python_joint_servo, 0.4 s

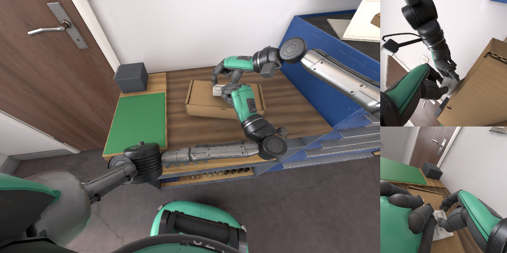R joints 81 37 -67 88 100 -47 -25, 596 2 863, 2 35 -94, 43 84 33, 23, tips 15 30 124, 23 68 126, 6 68 126, -10 40 66, -21 39 60. L joints 53 -2 -75 91 115 110 -127, 534 -17 874, 61 66 -44, -58 -1 -81, 0, tips 15 -44 124, 17 -56 125, 7 -44 66, -10 -42 59, -22 -41 53. Torso joints 153. Base. Head 12 42. Camera 184 17 1179, 54 15 -83, 20 -98 -5
right.servo_j([1.416, 0.648, -1.163, 1.540, 1.741, -0.828, -0.442])
right.gripper.move(0.023)
right.move_thumb(0.015, 0.030, 0.124)
right.move_index(0.023, 0.068, 0.126)
right.move_middle(0.006, 0.068, 0.126)
right.move_ring(-0.010, 0.040, 0.066)
right.move_little(-0.021, 0.039, 0.060)
left.servo_j([0.933, -0.032, -1.304, 1.582, 2.013, 1.913, -2.223])
left.gripper.move(0.000)
left.move_thumb(0.015, -0.044, 0.124)
left.move_index(0.017, -0.056, 0.125)
left.move_middle(0.007, -0.044, 0.066)
left.move_ring(-0.010, -0.042, 0.059)
left.move_little(-0.022, -0.041, 0.053)
torso.move(0.153)
base.move(0.000, 0.000, 0.000)
head.move(0.209, 0.733)

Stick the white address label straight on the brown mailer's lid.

right.servo_j([1.404, 0.644, -1.167, 1.536, 1.738, -0.822, -0.447])
right.gripper.move(0.037)
right.move_thumb(0.019, 0.015, 0.125)
right.move_middle(0.006, 0.067, 0.126)
right.move_little(-0.021, 0.039, 0.059)
left.servo_j([0.935, -0.031, -1.303, 1.579, 2.015, 1.909, -2.221])
left.gripper.move(0.001)
left.move_thumb(0.018, -0.055, 0.120)
left.move_index(0.018, -0.046, 0.122)
left.move_middle(0.007, -0.045, 0.063)
left.move_ring(-0.010, -0.043, 0.056)
left.move_little(-0.022, -0.042, 0.051)
